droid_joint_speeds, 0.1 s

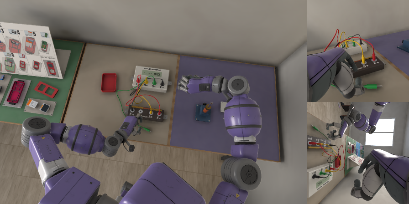R joints 114 13 -77 42 140 -73 -137, 645 64 286, 46 67 -59, -78 61 8, 10, tips 18 29 106, 17 65 108, 6 43 74, -10 40 66. L joints 78 69 -97 136 -12 -64 126, 427 170 48, 33 -36 -87, -92 -34 -21, 10, tips 18 -29 106, 18 -65 108, 7 -43 74, -10 -40 66. Torso joints 422. Base. Camera 247 15 1068, 29 15 -94, 46 -89 1

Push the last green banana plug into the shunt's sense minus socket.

[0.00, 0.00, 0.00, -0.01, 0.00, -0.01, 0.00, 0.90, 0.000, 0.000, 0.000, 0.000, 0.000, 0.000, 0.000, 0.000, 0.000, 0.000, 0.000, 0.000, -0.05, -0.09, -0.01, -0.05, -0.05, -0.05, 0.02, 0.90, 0.000, 0.000, 0.000, 0.000, 0.000, 0.000, 0.000, 0.000, 0.000, 0.000, 0.000, 0.000, 0.000, 0.000, 0.000, 0.00]
